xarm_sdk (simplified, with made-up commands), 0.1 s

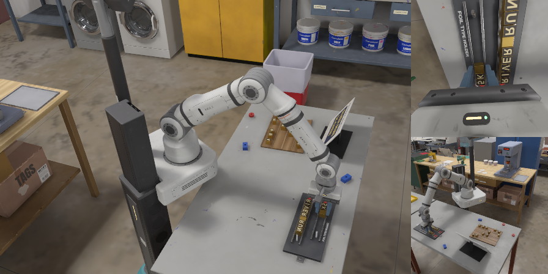R 316 -531 43, 0 0 -100, -48 88 0, 27. Base. Camera -589 -1168 1244, 44 66 -61, 79 -60 -9
arm.set_servo_cartesian([316.1, -530.9, 43.3, -179.8, 0.0, -151.5])
arm.set_gripper_position(211)
base.move(0.0, 0.0, 0.0)

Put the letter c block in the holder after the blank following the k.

arm.set_servo_cartesian([324.4, -518.9, 73.1, -179.8, 0.0, -150.0])
